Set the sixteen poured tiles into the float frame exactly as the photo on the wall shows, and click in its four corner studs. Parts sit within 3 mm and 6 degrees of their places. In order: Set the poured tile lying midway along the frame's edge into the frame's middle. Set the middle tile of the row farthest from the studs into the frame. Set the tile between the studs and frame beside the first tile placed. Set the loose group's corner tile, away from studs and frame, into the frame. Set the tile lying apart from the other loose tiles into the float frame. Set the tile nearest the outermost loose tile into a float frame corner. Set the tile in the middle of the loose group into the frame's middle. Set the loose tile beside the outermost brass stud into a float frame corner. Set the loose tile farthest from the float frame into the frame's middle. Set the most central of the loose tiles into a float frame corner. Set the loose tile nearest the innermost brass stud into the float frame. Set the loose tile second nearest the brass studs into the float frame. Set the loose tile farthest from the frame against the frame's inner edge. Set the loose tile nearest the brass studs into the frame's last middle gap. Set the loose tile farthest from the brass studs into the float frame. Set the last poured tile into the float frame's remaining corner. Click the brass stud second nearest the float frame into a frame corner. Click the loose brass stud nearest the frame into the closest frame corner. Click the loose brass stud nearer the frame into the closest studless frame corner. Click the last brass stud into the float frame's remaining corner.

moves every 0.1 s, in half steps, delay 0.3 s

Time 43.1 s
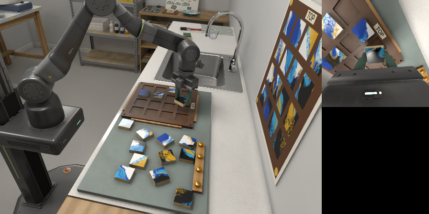C535 R526644461500600501581500441051e444537463

R472514480498474500500
R486506492500488500500
R496500498
hold
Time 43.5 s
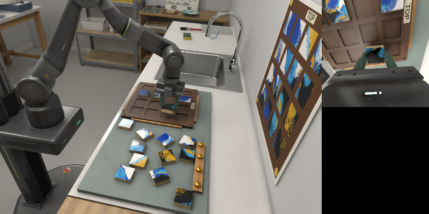C535 R513648451500600500598500479051e439533459

hold
hold
hold
hold
R498498502
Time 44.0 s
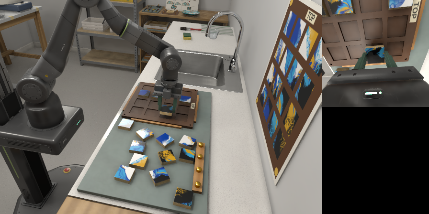C535 R513648451500600500598500481051e439533459

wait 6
R498514498
R498526498
R498522498
R498510498
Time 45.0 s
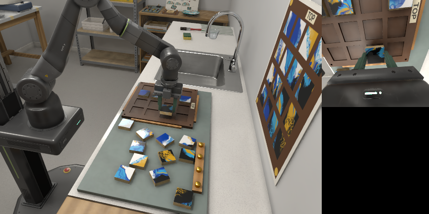C535 R513648452500600500598500481051e440534459

R498506500
R498504500
R496508500
R496510500
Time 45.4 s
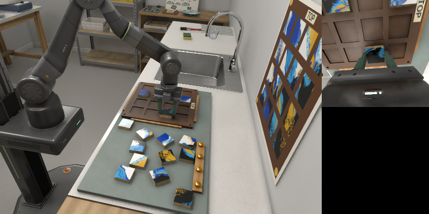C535 R513652451500600500598500480051e441535459

hold
hold
hold
hold
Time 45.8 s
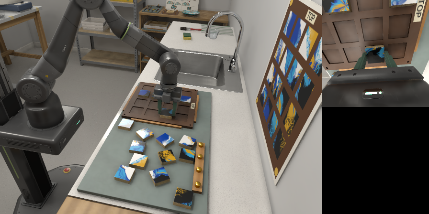C535 R513653451502600500598498481051e441535460

hold
R498502500
R498498500
R496496500
R496498500
R496502500
R498504500
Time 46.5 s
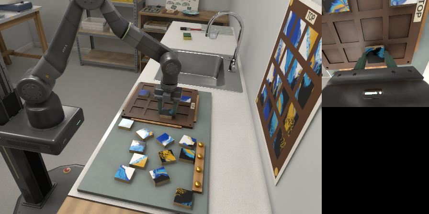C535 R513652451500600500598500481051e441535459

R498506500
R498506500
hold
hold
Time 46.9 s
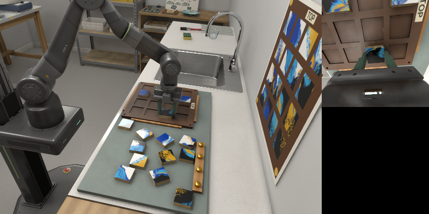C535 R512654451500600500598500481051e442535459

R498500500500500502510
R498500500500500502506
R498502500500500500500
hold
